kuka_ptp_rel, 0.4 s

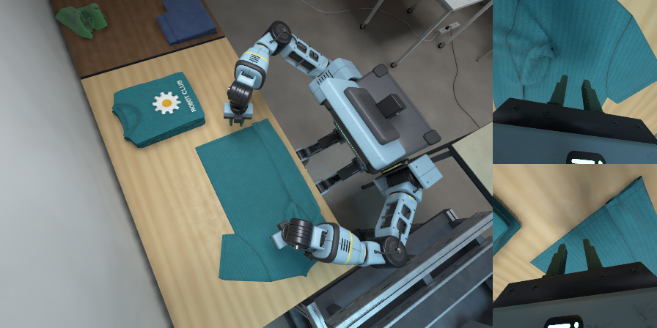R joints -23 136 67 90 112 -90 -23, 566 -282 105, -1 0 -100, -90 43 1, 32. L joints 140 31 -90 73 99 -100 -46, 624 210 109, 0 0 -100, 100 2 0, 28. Torso joints 248. Base. Camera 852 132 1005, -25 -24 -94, -88 45 12

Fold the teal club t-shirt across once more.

R: PTP_REL {A1 -1.49, A2 0.85, A3 1.05, A4 -2.10, A5 -0.52, A6 -0.64, A7 -13.08}
L: PTP_REL {A1 -1.03, A2 -0.71, A3 0.56, A4 0.32, A5 -0.88, A6 0.24, A7 -14.31}
